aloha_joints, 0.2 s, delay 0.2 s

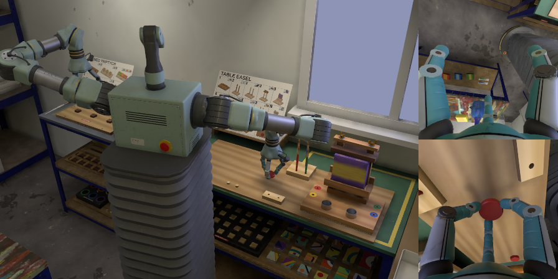R joints 56 64 -86 113 -140 84 94, 379 -345 73, 1 0 -100, -42 91 0, 38, tips 0 -23 146, 29 16 146, -21 13 146. L joints 38 113 -19 126 -102 117 -75, 243 460 441, 0 0 -100, 48 -88 0, 142, tips 0 82 147, 71 -41 147, -71 -41 147. Torso joints 469. Base. Camera -1136 -600 1131, 81 29 -50, 32 -95 -3
[0.661, 1.975, -0.333, 2.196, -1.782, 2.045, -1.309, 1.00, 0.000, 0.082, 0.147, 0.071, -0.041, 0.147, -0.071, -0.041, 0.147, 0.972, 1.126, -1.503, 1.971, -2.438, 1.466, 1.632, 0.27, 0.000, -0.023, 0.146, 0.029, 0.016, 0.146, -0.021, 0.013, 0.146, 0.469, 0.000, 0.000, 0.000]

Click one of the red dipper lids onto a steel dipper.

[0.656, 1.974, -0.330, 2.195, -1.784, 2.045, -1.309, 1.00, 0.000, 0.082, 0.147, 0.071, -0.041, 0.147, -0.071, -0.041, 0.147, 0.884, 1.463, -1.481, 2.093, -2.324, 1.290, 1.519, 0.16, 0.000, -0.001, 0.134, -0.004, -0.001, 0.128, 0.009, -0.003, 0.127, 0.469, 0.000, 0.000, 0.000]
